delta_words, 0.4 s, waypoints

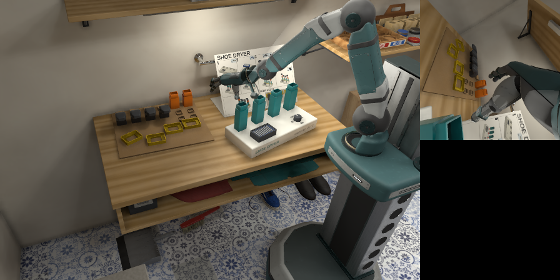R 71 729 1244, -17 88 43, -94 -28 19, 93, tips 15 -7 124, 24 101 125, 6 101 125. Base. Camera 1751, 1 62 78, 100 -1 0

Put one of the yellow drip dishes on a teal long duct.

R left 38 down 39 away 13 tipaway 20 ccw 15 tipright 8 close 1t500500500i500500500m500499500 B500500500
